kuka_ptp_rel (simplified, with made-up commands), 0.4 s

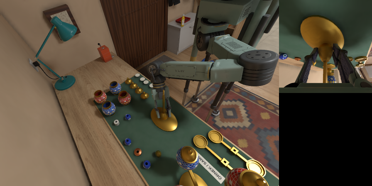R joints -56 104 97 131 109 98 47, 657 59 59, 29 46 -84, -85 53 0, 44. Torso joints 613. Base. Camera 926 312 664, -34 -57 -75, -76 63 -14

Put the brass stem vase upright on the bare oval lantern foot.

PTP_REL {A1 0.08, A2 -0.02, A3 0.14, A4 0.04, A5 0.13, A6 -0.02, A7 -0.10}
GRIP(56.8)
